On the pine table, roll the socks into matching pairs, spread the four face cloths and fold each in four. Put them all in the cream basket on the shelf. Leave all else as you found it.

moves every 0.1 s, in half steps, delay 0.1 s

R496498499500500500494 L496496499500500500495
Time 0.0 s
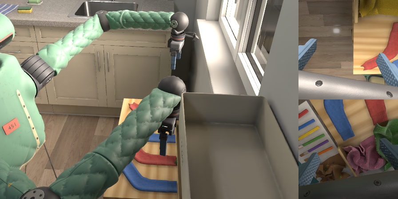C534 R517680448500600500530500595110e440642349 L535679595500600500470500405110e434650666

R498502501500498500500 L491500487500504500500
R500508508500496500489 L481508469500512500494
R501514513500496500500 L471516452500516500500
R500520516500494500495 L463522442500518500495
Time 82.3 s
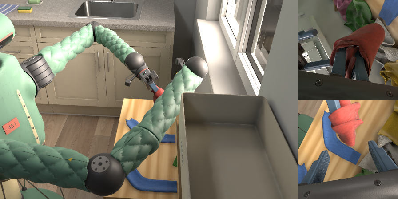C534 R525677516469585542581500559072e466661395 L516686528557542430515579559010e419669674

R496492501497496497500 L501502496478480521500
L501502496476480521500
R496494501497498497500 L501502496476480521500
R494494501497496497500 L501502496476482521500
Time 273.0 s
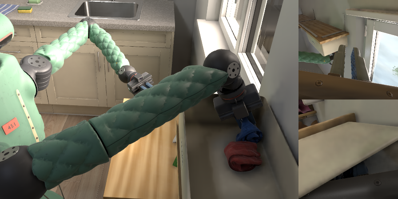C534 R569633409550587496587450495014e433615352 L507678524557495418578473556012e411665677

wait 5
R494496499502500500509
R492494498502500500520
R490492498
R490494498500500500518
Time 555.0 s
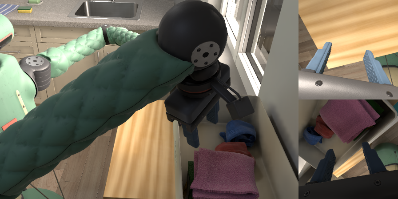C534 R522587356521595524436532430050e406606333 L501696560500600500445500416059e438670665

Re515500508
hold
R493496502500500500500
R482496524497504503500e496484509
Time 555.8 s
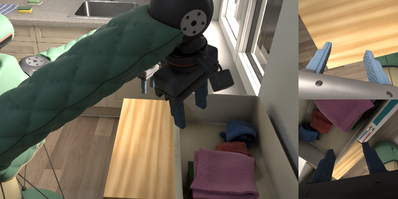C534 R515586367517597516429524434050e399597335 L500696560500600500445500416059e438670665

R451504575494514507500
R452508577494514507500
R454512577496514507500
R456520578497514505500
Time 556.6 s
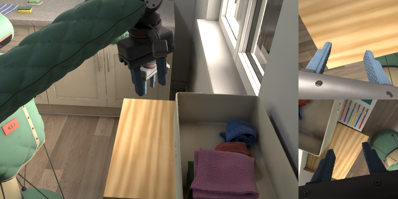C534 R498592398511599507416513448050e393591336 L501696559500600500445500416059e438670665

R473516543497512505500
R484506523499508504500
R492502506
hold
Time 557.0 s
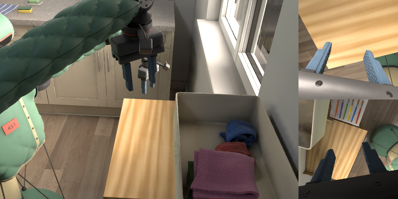C534 R493596407508600504411509455050e392588338 L501696560500600500445500416059e439670665

hold
hold
hold
hold
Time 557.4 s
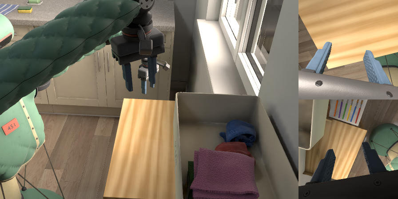C534 R494597407507600504411508455050e392588338 L501696559500600500445500416059e439670665

hold
hold
hold
hold
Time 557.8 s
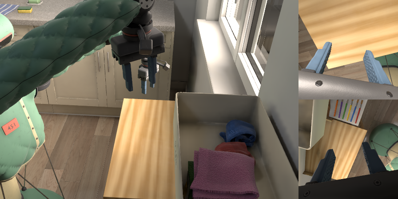C534 R494597407507600504411508455050e392588338 L501696559500600500445500416059e438670665

hold
hold
hold
hold
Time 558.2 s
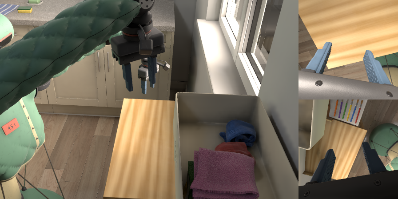C534 R494597407507600504411508455050e392588338 L501696559500600500445500416059e438670665

done
